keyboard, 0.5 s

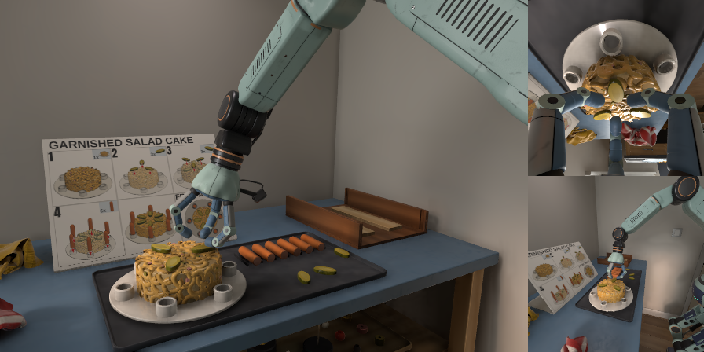R -121 258 698, -32 94 -12, -12 -17 -98, 34, tips 0 -26 132, 22 13 132, -21 12 132. Base. Camera 352, 0 19 98, 100 -1 0

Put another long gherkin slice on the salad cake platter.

> d90 w24 e15 x1
